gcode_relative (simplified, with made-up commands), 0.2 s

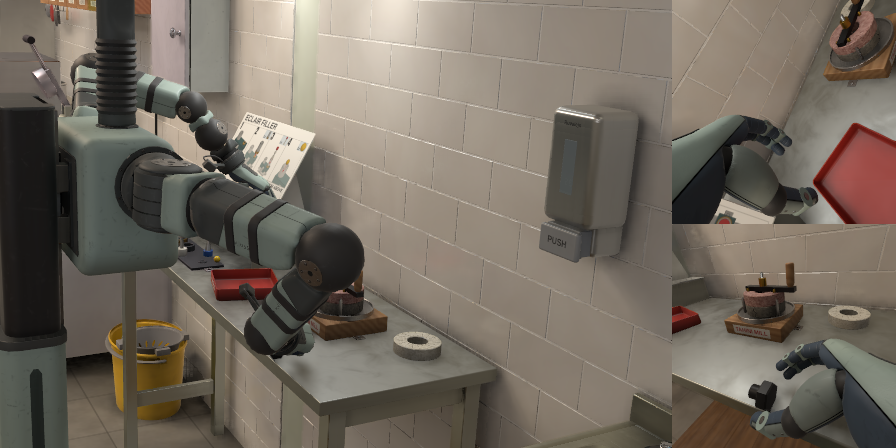R 311 -109 780, -3 79 -61, 100 4 -1, 50, tips 12 8 104, 20 71 105, 5 71 105, -8 34 56. L 431 293 912, 0 0 -100, -91 42 0, 50, tips 13 -8 104, 20 -71 105, 6 -70 105, -9 -34 55. Base. Camera -336 -1463 1394, 47 85 -25, 88 -47 5

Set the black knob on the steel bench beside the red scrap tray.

T1 G91 G1 X-0.3 Y4.0 Z-6.5
T2 G91 G1 X0.0 Y0.0 Z0.0 A0.0 B0.0 C0.0 S50.4
